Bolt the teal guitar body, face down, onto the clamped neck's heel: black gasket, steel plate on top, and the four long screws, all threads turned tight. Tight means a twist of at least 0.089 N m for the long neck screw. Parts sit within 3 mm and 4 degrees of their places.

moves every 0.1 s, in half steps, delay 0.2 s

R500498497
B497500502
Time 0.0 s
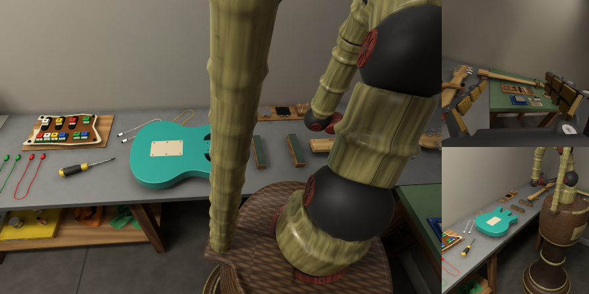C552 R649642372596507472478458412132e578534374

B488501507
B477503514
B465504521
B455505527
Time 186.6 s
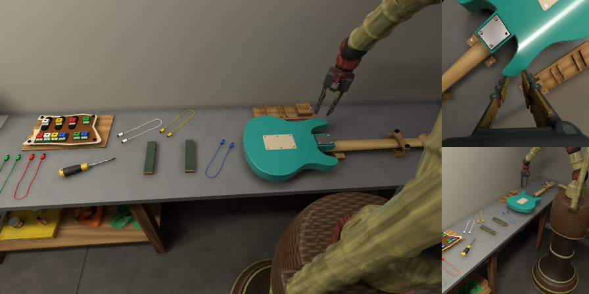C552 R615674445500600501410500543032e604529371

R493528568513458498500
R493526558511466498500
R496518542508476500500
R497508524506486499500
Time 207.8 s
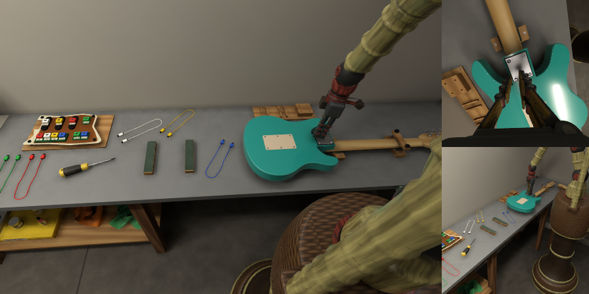C552 R606680417500600500477500403018e600522362

R499500504502378500500
R499500504502378500500
R499500504500386500483
R500498502500428500500
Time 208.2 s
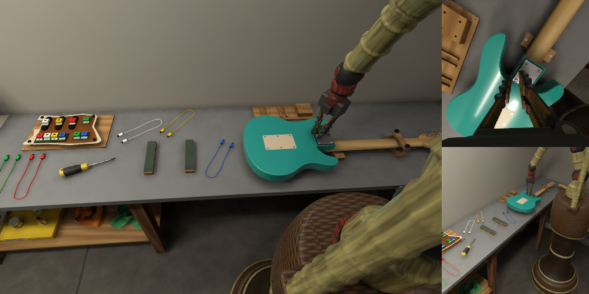C552 R606681418500600500570501428018e600522362

R498498500500472500500
hold
hold
hold
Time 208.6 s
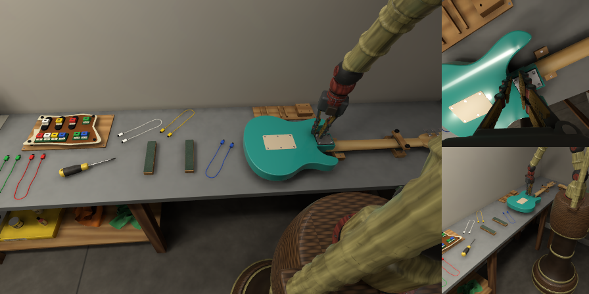C552 R606681419500600500594500465017e600523363

R500496498
hold
hold
hold
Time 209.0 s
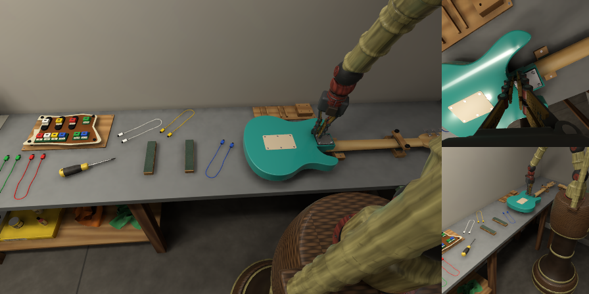C552 R606681418500600500594500465008e600523363

hold
hold
R500496498500550500500
R503496496500600500500
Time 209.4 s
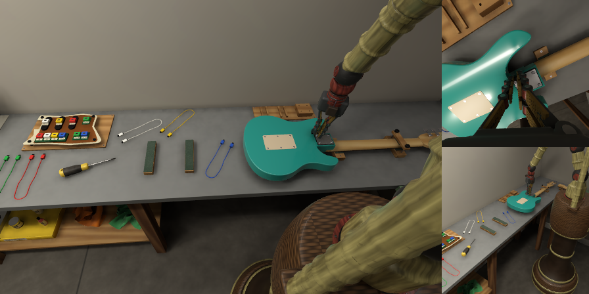C552 R606681418500600500594500465007e600523363

R503496494500622500500
R503496494500624500500
R502496492500624500500
R502496492500624500500
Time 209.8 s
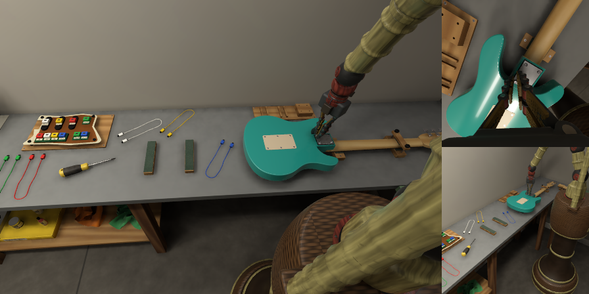C552 R607681418500600500560500420007e600523363

R499496494500624500500
R497496493500624500500
R495496495500624500500
R495496495500624500500
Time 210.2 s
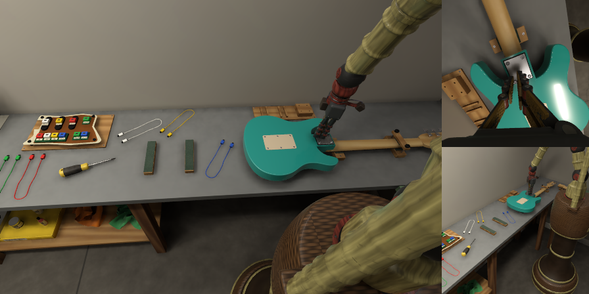C552 R607681416500600501464500407007e600523362

R494496497500624500500
R494496497500624502500
R494496499500624502500
R494496501500624500500
